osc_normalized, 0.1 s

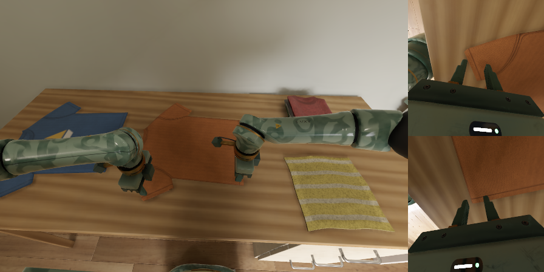R 422 -98 858, -1 0 -100, 100 -7 -1, 34. L 362 206 857, -1 -1 -100, 100 -6 -1, 40. Base. Head 3 50. Camera 138 4 1383, 64 3 -77, 5 -100 0

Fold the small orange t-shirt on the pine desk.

[0.001, -0.006, -0.056, 0.000, 0.000, 0.000, 0.38, 0.000, 0.000, -0.062, 0.000, 0.000, 0.000, 0.27, 0.000, 0.000, 0.000, 0.000, 0.000]
